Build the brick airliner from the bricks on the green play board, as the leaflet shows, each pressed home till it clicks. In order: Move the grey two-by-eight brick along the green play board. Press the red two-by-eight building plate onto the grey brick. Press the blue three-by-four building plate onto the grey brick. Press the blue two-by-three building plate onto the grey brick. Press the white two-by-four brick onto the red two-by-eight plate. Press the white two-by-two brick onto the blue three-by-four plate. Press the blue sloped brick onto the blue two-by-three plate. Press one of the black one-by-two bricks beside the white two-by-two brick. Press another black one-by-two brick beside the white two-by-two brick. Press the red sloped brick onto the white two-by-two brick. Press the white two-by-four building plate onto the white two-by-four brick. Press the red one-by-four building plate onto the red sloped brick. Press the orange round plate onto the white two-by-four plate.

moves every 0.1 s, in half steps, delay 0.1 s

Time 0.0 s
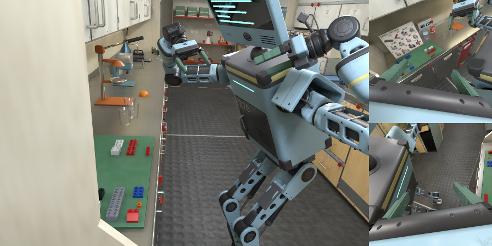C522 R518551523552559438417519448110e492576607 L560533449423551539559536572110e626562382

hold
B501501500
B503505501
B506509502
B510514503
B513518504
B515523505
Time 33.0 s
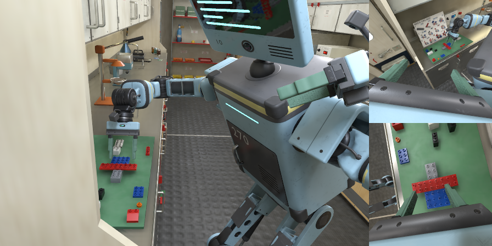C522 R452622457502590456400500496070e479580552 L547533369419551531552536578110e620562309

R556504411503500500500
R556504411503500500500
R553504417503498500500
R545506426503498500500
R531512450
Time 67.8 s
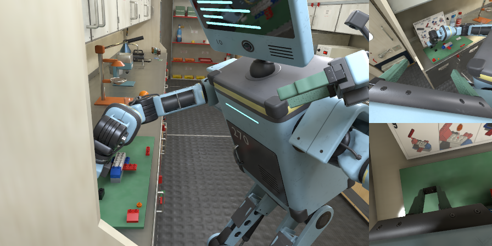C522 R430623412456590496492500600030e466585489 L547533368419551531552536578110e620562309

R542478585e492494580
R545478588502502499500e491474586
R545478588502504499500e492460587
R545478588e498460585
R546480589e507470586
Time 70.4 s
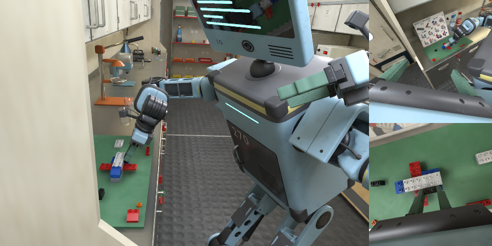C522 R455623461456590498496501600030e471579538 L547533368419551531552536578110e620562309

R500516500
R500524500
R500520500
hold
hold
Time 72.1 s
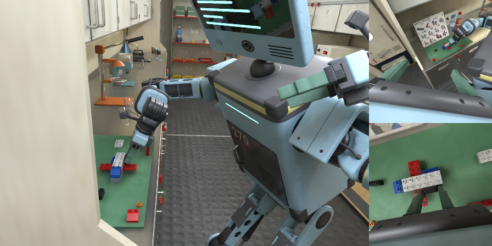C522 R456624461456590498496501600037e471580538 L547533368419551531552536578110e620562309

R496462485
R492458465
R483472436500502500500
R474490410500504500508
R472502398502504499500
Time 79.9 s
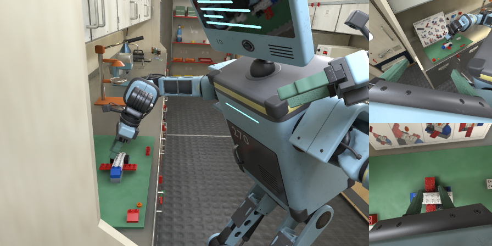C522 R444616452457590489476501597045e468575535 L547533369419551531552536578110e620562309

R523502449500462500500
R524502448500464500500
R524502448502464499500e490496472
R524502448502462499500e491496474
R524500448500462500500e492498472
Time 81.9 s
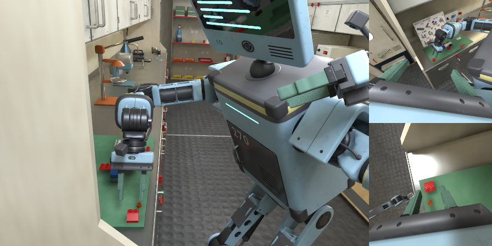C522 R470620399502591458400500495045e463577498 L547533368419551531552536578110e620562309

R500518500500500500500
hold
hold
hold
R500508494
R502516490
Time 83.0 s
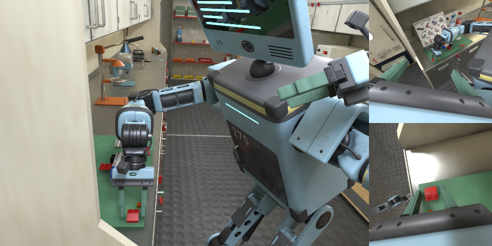C522 R472629395503591458400500493045e464582495 L547533368419551531552536578110e620562309

hold
R500500500500500500460
R500502500500500500460
R500502500500500500460
R500500500500500500469
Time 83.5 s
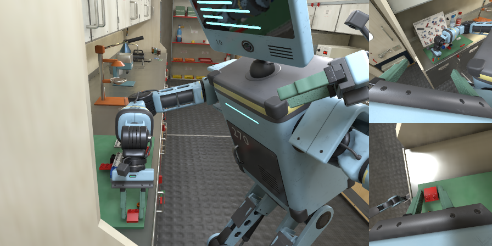C522 R472631395503591458400500492031e464583495 L547533368419551531552536578110e620562309

hold
hold
R500488503
R499476508
R489468530
R479466556500502500500
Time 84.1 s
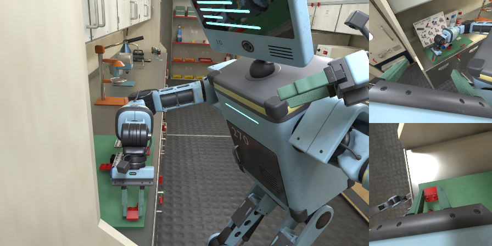C522 R471628395503591458400500492030e464582495 L547533368419551531552536578110e620562309

R473468577
R470472588e499480589
R469474594e505480593
R468474595e510482593
R468476595e516484591
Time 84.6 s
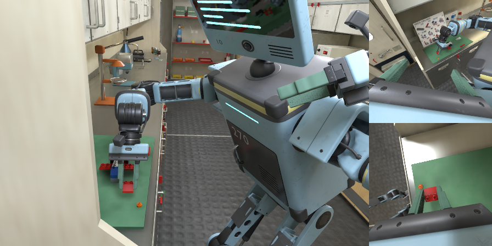C522 R464620416502590457400499493030e464577516 L547533368419551531552536578110e620562309

R466474594e522486589
R468474592500500497500e527484585
R468476592e530484579
R468474592e534482578
R469476594
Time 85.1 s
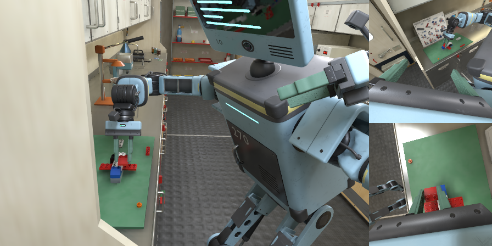C522 R455613442503591458400500493030e470572540 L547533368419551531552536578110e620562309

R471482584500502500500
R475494570
R483518545
R491538521
R497540505
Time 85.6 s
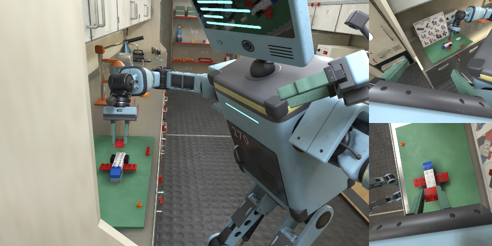C522 R449611462503591458400500494030e479570555 L547533369419551531552536578110e620562309

R498530501
R500516500
R500506500
hold
hold
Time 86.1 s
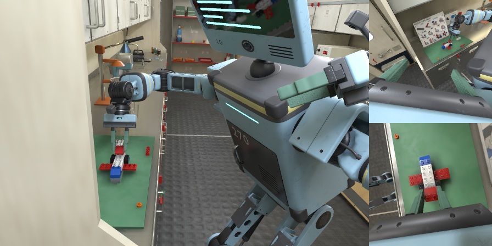C522 R448617463503591458400500494030e480573555 L547533368419551531552536578110e620562309

R502502499
R503504497501500502500
R502504499
R500504500
R500504500
R500506500
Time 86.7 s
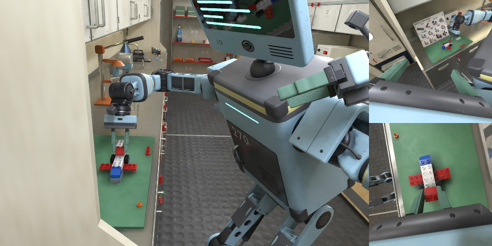C522 R449618463502591458400500494030e480573555 L547533368419551531552536578110e620562309

R500514500
R500524500
R500528500
R500532500
hold
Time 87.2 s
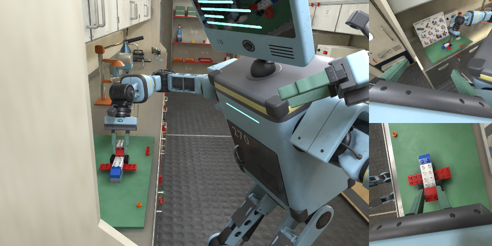C522 R449620463502591458400499494030e480573555 L548533369419550531552536578110e620562309

hold
R500534500
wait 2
R500518500
R500506500
R500504500
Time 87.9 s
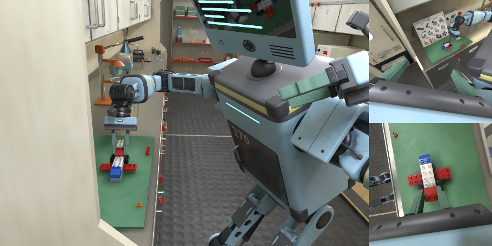C522 R449620463502591458400499494030e480574556 L548533368419551531552536578110e620562309

R500502500502500499510
R500502500502500499507
hold
hold
R500498500
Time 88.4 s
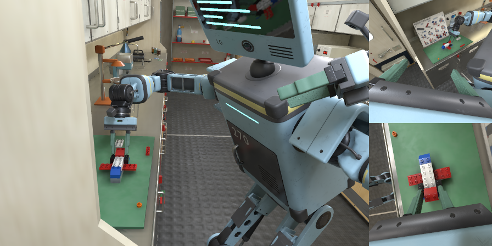C522 R449620463503591458400500494037e480574555 L547533368419551531552536578110e620562309

R500488500
R500474503
R497464518
R492464538e515478521
R484482565e532478541
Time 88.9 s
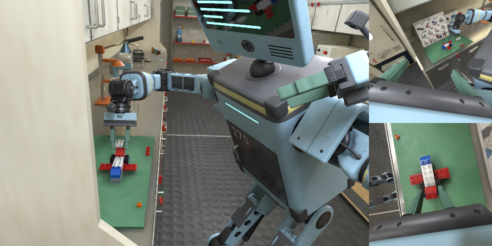C522 R448615464502591458400500494037e480572556 L547533368419551531552536578110e620562309

R477504590500500500508
R473514601500498500500
R472514604
R474514603
R474518600
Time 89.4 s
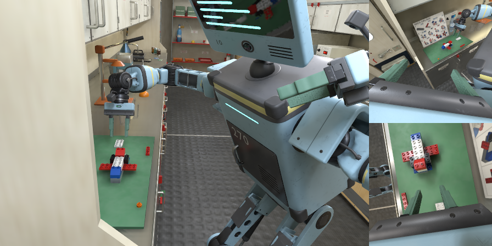C522 R442615488503591459400500494045e492568568 L547533369419551531552536578110e620562309

R479526583
R483536561
R491538533
R496532511
R498518501
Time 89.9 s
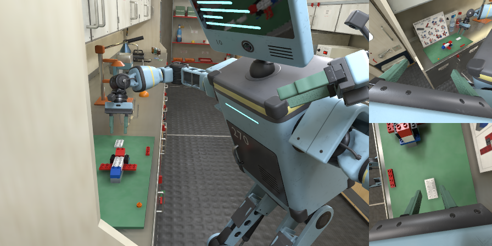C522 R437622507503591459400500493045e499567574 L547533369419551531552536578110e620562309

hold
hold
R503510495502498499500
R504518489
R503526487
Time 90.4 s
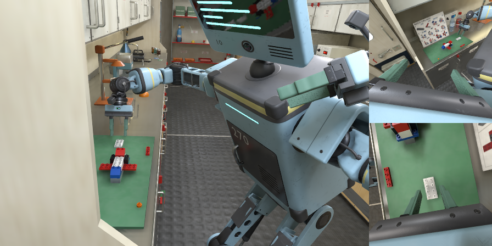C522 R438625507503591459400500493045e499568573 L547533369419551531552536578110e620562309

R503530487501500502500
R501526492
R500518497
R500510500
hold
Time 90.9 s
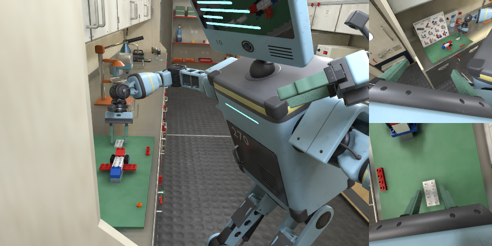C522 R438632505503592460400500492045e497570572 L547533368419551531552536578110e620562309

hold
R500500500500500500460
R500500500500500500460
R500500500500500500460
R500500500500500500469
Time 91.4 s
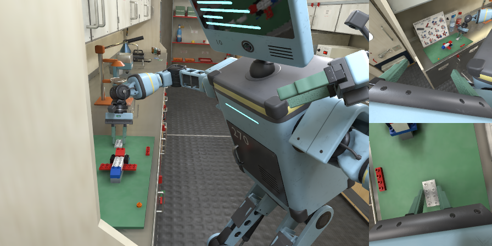C522 R438632504503592460400500492031e497570572 L547533368419551531552536578110e620562309

hold
hold
R500488497
R501476489
R507464465
R514456442
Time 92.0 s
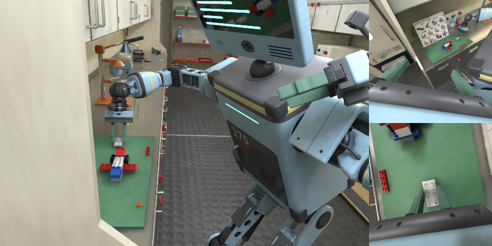C522 R438629503503592460400500493031e497569572 L547533369419551531552536578110e620562309

R515450425e471496478
R517450418500502500500e466496471
R519450414e459498464
R518450412
R518448412
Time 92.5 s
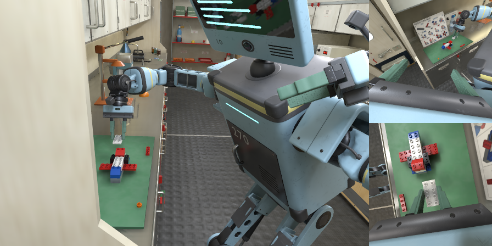C522 R443615481502592460400500494031e489569566 L547533368419551531552535578110e620562309

R519448414
R519448414500502500500
R519450414
R517462421e460486440
R513478434e470488452
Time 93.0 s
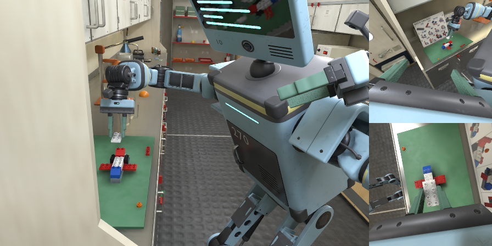C522 R448602458502592460400500494031e476568551 L547533368419551531552536578110e620562309

R506508461
R503538485
R500550497
R500552500
R500552500
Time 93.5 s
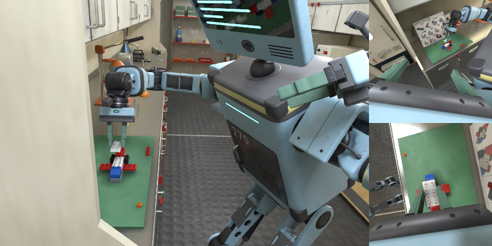C522 R449608450502591460400500495031e472569544 L547533369419551531552536578110e620562309

R500550500
R500542500
R498532501
hold
R500504500
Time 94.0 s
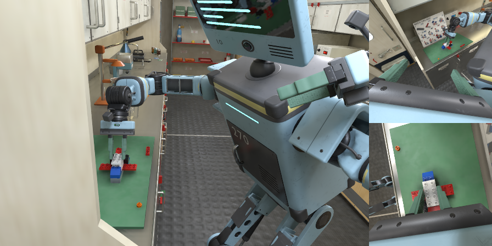C522 R449619450502591460400500494031e473574545 L547533368419551531552536578110e620562309

hold
hold
R501500504500502500500
R502502506
R501502504
R500502503
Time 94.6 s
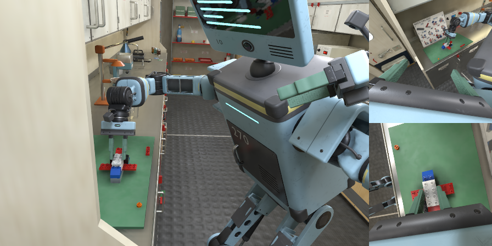C522 R449619451502591460400500495031e473574546 L547533368419551531552536578110e620562309

R500504503
R500504500
R500504500
R500506500
R500514500
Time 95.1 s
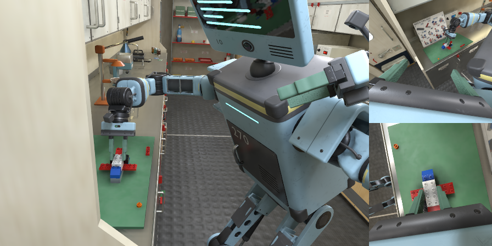C522 R449620451502591459400500495031e474575546 L547533368419551531552536578110e620562309

R500522500
R500530500
R500538500
R500540500
R500546500
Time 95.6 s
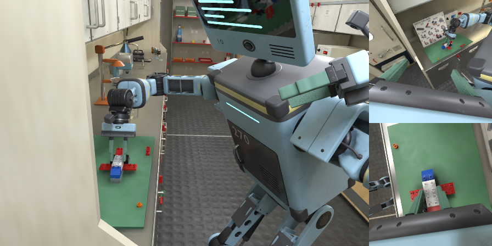C522 R449621451501591458400499495031e474575546 L548533369419550531552536578110e620562309

R500548500
R500546500506500498500
R500546500
hold
hold
R500524500
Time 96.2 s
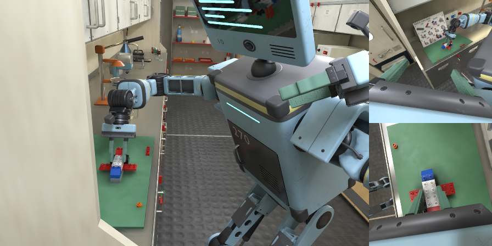C522 R449622451501591458400499496031e474576546 L548533369419550531552536578110e620562309

R501506502e495492494
R501502502
R501502502504500499510
R501502502503500500507
R500502500502500499500
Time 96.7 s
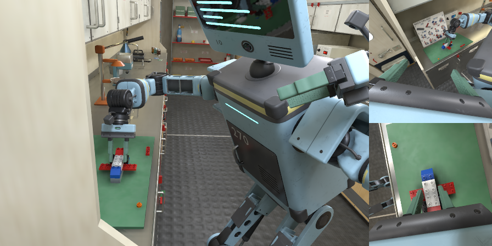C522 R449622451502591459400500495039e474575546 L547533368419551531552536578110e620562309

hold
R500498500
R500486500
R501472502
R505458509
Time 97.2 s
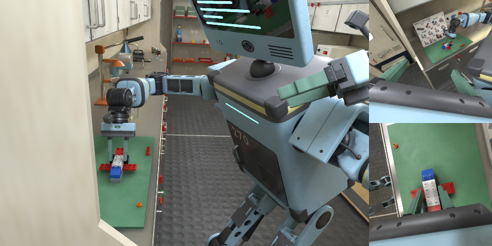C522 R449620451502592460400500495038e474574546 L547533368419551531552536578110e620562309

R510452521
R526466549500498500500
R536488577503498500492
R544500593503498500500
R547502596502498499500
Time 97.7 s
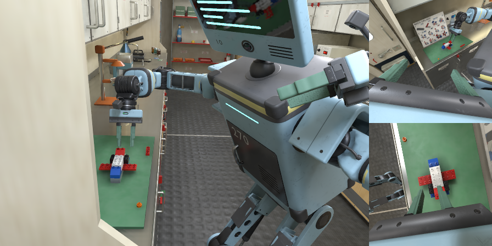C522 R455612464502592461400500495030e479570555 L547533368419551531552536578110e620562309

R547504596502496499500
R546504595
R542510590502498499500
R537518578502498499500
R524538550
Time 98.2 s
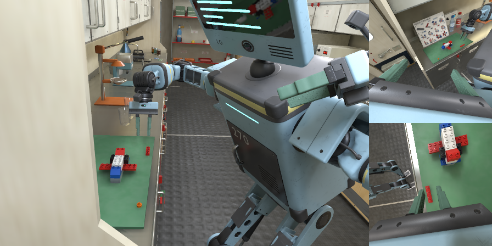C522 R468613489503593462400500492030e502565576 L547533369419551531552536578110e620562309

R510554521
R501552504
R498536501
R500518500
R500506500
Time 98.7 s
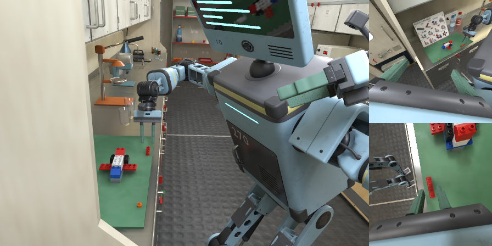C522 R470624494504593462400500492030e509563579 L547533368419551531552536578110e620562309

hold
hold
R502508496
R502518490501500502500
R504526486
R501530486
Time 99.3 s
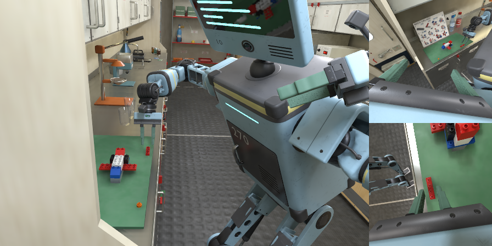C522 R470626493503593463400500492030e508564579 L547533369419551531552536578110e620562309

R501526492
R500518497
R500508500
hold
hold
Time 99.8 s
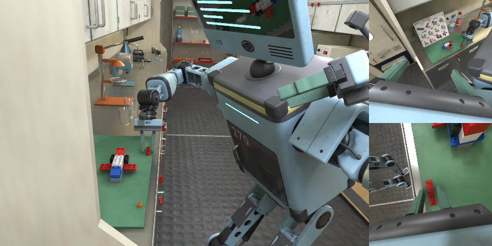C522 R470632491503593463400500492030e506566578 L547533368419551531552536578110e620562309

R500500500500500500470
hold
hold
hold
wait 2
R499490498500504500500
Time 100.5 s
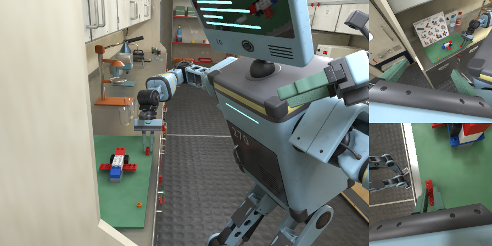C522 R471632491503593463400500492015e506566578 L547533368419551531552536578110e620562309

R496478495500508500500
R491472489500516500500
R486472483500526500500
R480474480500534500500
R479476478500536500500
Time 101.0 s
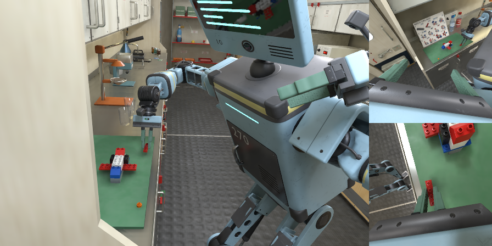C522 R469627489498593463400500504015e505566577 L547533368419551531552536578110e620562309

R481476477500536500500
R480476480500536500500
R480478480500538500500
R480476480500538500500e472500479
R480476480500536500500e471498478
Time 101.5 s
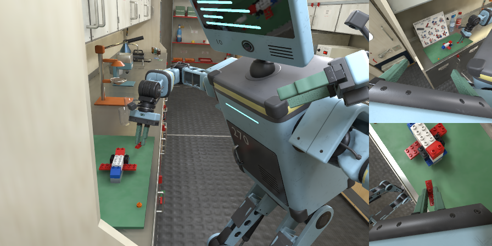C522 R463620483486593465407500538015e499567574 L547533368419551531552536578110e620562309

R480476480500536500500e468500475
R482478481500538500500
R482476481500538500500
R480476480500538500500
R480478480501536502500
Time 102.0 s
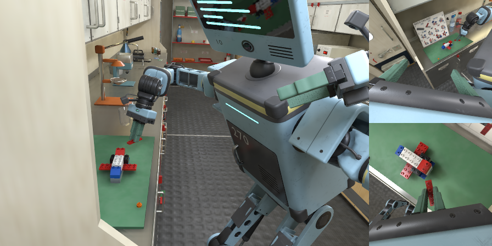C522 R458614479476593471424500565015e491567568 L547533368419551531552536578110e620562309

R482478481501536502500
R482476481500538500500
R482476481500538500500
R483478480500536500500
R483476480500536500500
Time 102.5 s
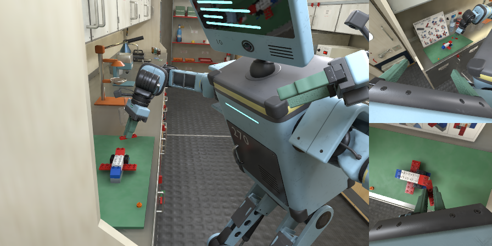C522 R453607473467593483454500589015e481568557 L547533368419551531552536578110e620562309

R482476481500538500500
R483480483500538500500e471488456
R486486483500534503500
R488506486501526502500
R489526491500520500500
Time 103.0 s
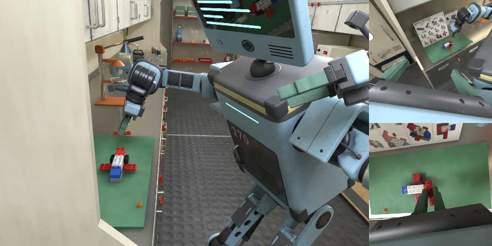C522 R448602468462592495487500599015e473566546 L547533368419551531552536578110e620562309

R493542495
R499548498
R501544502500500500500
R500532500
R500518500
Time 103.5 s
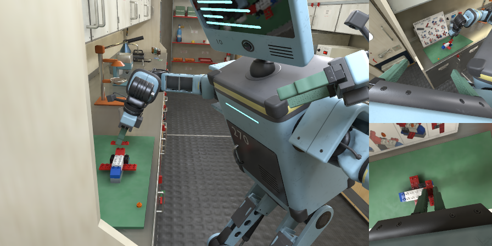C522 R447612467462593498496500600015e472571543 L547533369419551531552536578110e620562309

hold
hold
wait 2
R502502499
R502504499499498498500
hold
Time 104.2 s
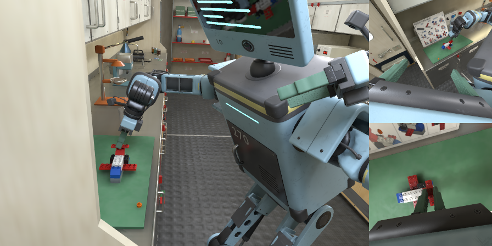C522 R447614466462593498496500600015e472572544 L547533368419551531552536578110e620562309

R500504500
R500508500
R500516500
R500522500
R500520500
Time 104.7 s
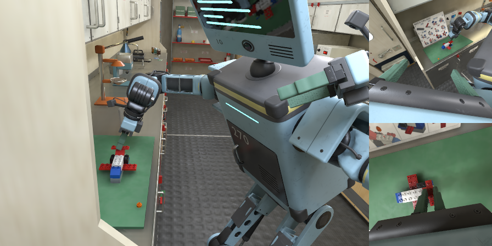C522 R447616466463593497495501600015e473573544 L547533368419551531552536578110e620562309

R500518500500500500500
hold
hold
hold
R500510500
R500504500
